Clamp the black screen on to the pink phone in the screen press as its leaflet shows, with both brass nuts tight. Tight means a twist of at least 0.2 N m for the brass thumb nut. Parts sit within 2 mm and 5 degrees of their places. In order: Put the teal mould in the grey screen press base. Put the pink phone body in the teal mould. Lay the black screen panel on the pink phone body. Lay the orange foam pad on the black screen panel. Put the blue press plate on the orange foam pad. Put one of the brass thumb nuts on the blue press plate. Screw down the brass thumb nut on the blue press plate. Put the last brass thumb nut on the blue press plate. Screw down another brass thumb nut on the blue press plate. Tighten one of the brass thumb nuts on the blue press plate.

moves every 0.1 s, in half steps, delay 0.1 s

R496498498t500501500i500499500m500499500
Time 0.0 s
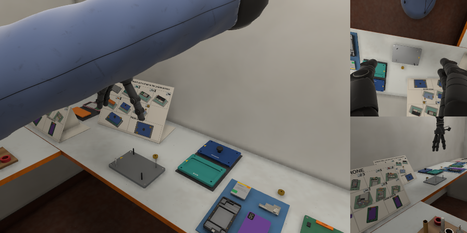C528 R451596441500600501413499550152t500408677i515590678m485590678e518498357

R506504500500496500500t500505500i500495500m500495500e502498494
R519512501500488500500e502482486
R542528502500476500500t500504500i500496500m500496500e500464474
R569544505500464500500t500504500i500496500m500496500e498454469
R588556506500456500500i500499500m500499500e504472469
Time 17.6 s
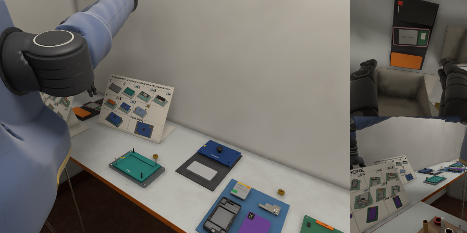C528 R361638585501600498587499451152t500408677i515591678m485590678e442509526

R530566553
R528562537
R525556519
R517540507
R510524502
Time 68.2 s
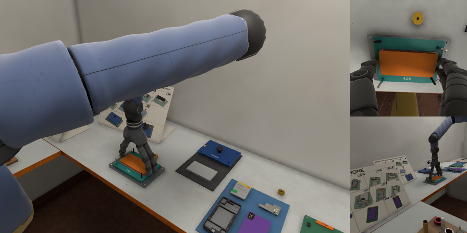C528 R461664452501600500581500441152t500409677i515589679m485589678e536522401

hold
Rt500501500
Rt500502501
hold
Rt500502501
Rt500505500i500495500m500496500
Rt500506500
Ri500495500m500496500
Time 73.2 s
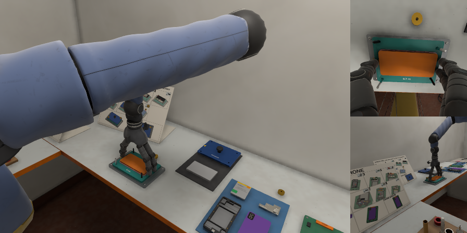C528 R461664452501600500581499441152t500411677i515587678m485587678e537522401

hold
hold
hold
hold
R498486499t500501500
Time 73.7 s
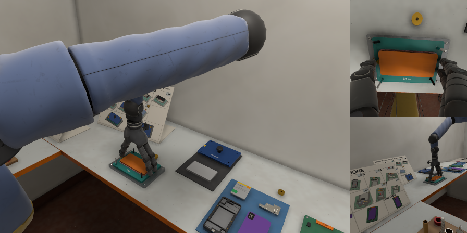C528 R461664452501600500581499441152t500406676i515590678m485589678e537522401

R498472499
R506452502500504500500t500502500
R517444505500510500500t500505500i500496500m500496500
R545450512500522500500t500512500i500489500m500488500e521468459
R571466521500536500500t500512500i500489500m500488500
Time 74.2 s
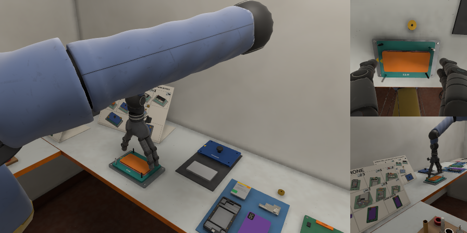C528 R464655453501600500577500437152t500411677i515587679m485587678e538517397

R595482526498546499500t500511500i500490500m500489500
R608492531498552499500t500508500i500490500m500489500
R614496532500556500500t500506500i500490500m500489500
R613494531501556498500t500506500i500490500m500489500e528512453
R613494531501556498500t500506500i500490500m500489500e522512462
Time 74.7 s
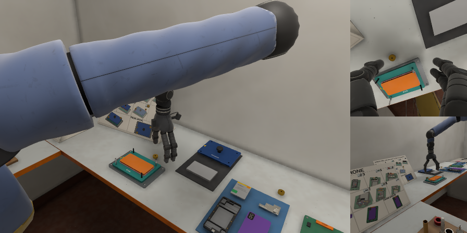C528 R492652461499600499542499409120t500426677i515570679m485568678e546516383

R612494533501556498500t500507500i500490500m500489500e516512472
R613494531501556498500t500508500i500490500m500489500e514514476
R612494533502556496500t500509500i500490500m500489500e512518481
R613494531502556496500t500509500i500489500m500488500e511520485
R613496531501554498500t500509500i500489500m500488500e503516497
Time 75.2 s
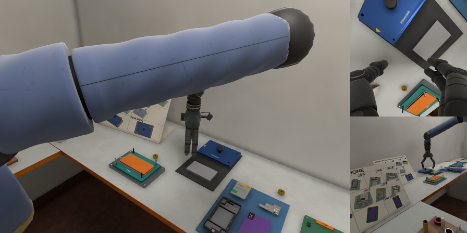C528 R523651470499600499491499400093t500437677i515555679m485552678e551519375

R614494534501554498500t500509500i500489500m500488500
R608494531502554496500t500509500i500488500m500495500
R597498527502548496500t500509500i500490500m500495500
R580506522502540496500t500511500i500494500m500496500
R550510516502526496500t500512500i500496500
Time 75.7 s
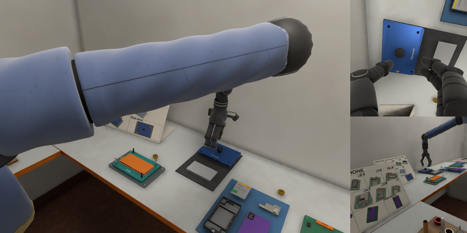C528 R552651478499600500446499416066t500451677i515539679m485540678e551523376

R523508507501514498500t500503499i500496499m500497499
R506502502t500509498i500491498m500491498
Rt500503499i500498499m500498499
Rt500511498i500495499m500494499
Rt500500501i500505501m500504501
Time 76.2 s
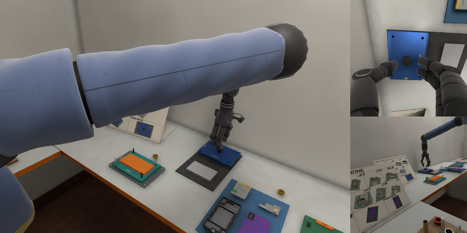C528 R557653479500600500438500421048t500462676i515532677m485533677e551526378

R496498498
R498506504501498498500
R499518508i500502500
R497530507500498500500
R497536503
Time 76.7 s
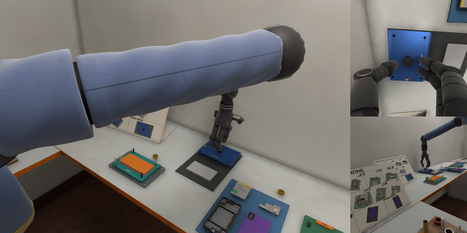C528 R557656481500600500439500421051t500462677i515536678m485536678e550527379

R497530501
R498520499
hold
hold
Rt500504500i500496500m500496500
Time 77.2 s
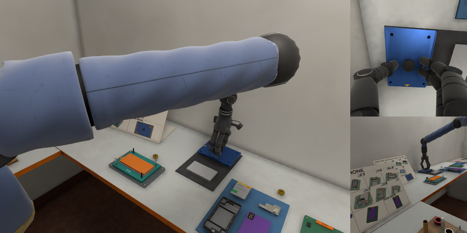C528 R557662481500600500439500421051t500462677i515537678m485536678e550532381

Rt500505500i500495500m500495500
Rt500505500i500495500
Rt500505500i500495500m500495500
Rt500505500i500495500m500495500
Rt500505500i500495500m500495500
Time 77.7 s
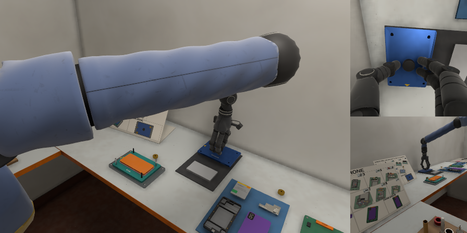C528 R557662481500600500439500421039t500468677i515531678m485530678e550532381

Rt500505500i500495500m500495500
Rt500505500i500495500m500495500
Rt500505500i500495500m500495500
Rt500501500i500495500m500495500
Rt500499500i500495500m500495500
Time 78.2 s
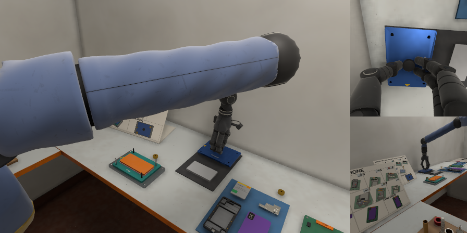C528 R557662481500600500439500421026t500474677i515523678m485523678e550532381

Ri500495500m500495500
Ri500499500m500495500
R498492499t500505498i500497499m500498499
R498486499t500515495i500490497m500492497
R498470499t500520493i500486495m500488495e497484503
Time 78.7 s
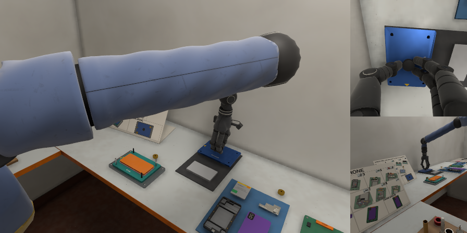C528 R557662481500600500439500421023t500474676i515520678m485519678e550531381

R496456498m500488495
R496452500t500518493i500485494m500486494
R496466498t500511495i500488495m500489496
R499484497t500508498i500492498m500491498
Rt500490507i500507505m500507505
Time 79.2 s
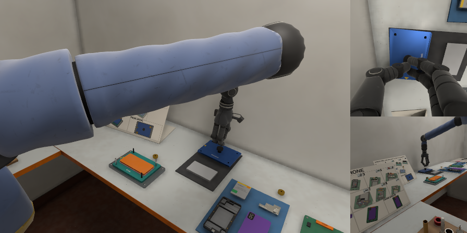C528 R557653481500600500439500420000t500493670i515506673m485506673e550526379

Rt500492507i500505505m500505505
Rt500495505i500503504m500503504
R496496498t500501501i500498501m500498501
Rt500493500i500509500m500509500
Rt500483500i500518500m500519500
Rt500475500i500521500m500526500
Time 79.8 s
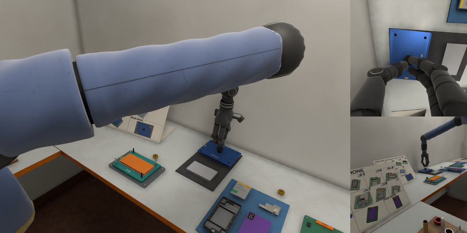C528 R557653481500600500439500421001t500487676i515510678m485510678e550526379

Ri500520500m500520500
Rm500512500
hold
hold
hold
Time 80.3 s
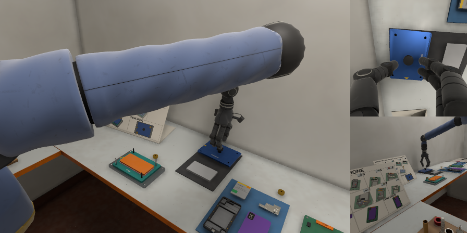C528 R557653481500600500439500421051t500462676i515535678m485536678e550526379

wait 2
R498506499
R498518499501502498500
R498530499501504498500
R498534499500504500500
R498528499
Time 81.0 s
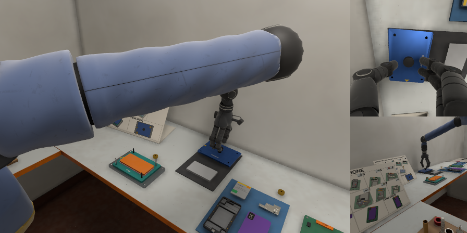C528 R557658481501600500438500421052t500462676i515536678m485536678e550528380

R498516499
R496504498
R496498498
hold
Rt500504500i500496500m500496500
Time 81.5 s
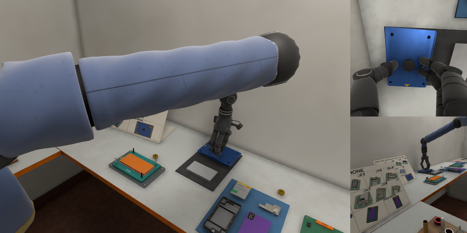C528 R558662481500600500438500422052t500462676i515536678m485536678e550531381

Ri500495500m500495500
Rt500505500
Rt500505500i500495500m500495500
Rt500504500i500495500m500495500
Rt500504500m500495500
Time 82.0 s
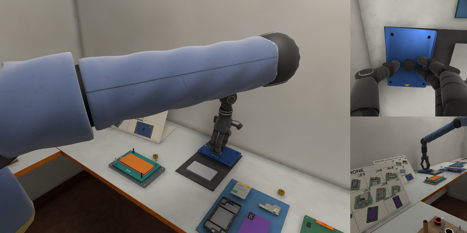C528 R558662481500600500438500422042t500467676i515531678m485531678e550531381

Rt500504500i500495500m500495500
Rt500504500i500495500m500495500
Rt500504500m500495500
Rt500504500i500495500m500495500
Rt500504500i500495500m500495500
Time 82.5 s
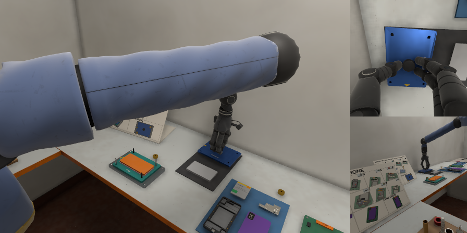C528 R558662481500600500438500422028t500473676i515524678m485524678e550531381

Rt500499500m500495500
Ri500495500m500495500
Rt500505499i500497499m500497499
Rt500516495i500491497m500491497
Rt500525490i500485493m500485493
Rt500525489i500482492m500483492
